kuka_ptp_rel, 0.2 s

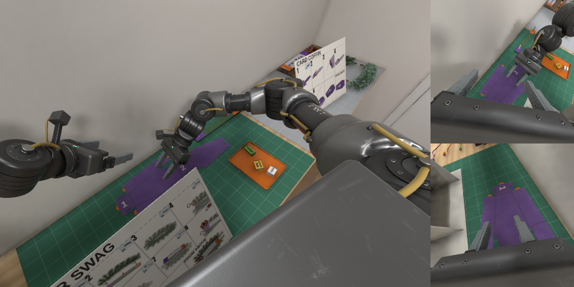R joints 67 31 -89 86 -46 15 -135, 522 -65 948, -9 71 -70, 99 11 -1, 50. L joints 74 30 -67 123 -70 -32 -63, 527 39 1135, 47 -55 -69, -78 -63 -3, 100. Torso joints 858. Base. Head -31 51. Camera 115 -41 1548, 54 -33 -78, -52 -85 0

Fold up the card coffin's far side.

R: PTP_REL {A1 -1.72, A2 -1.76, A3 -0.90, A4 -3.13, A5 1.48, A6 0.12, A7 -1.94}
L: PTP_REL {A1 1.53, A2 -6.42, A3 -6.95, A4 -14.51, A5 -0.37, A6 8.61, A7 -11.74}
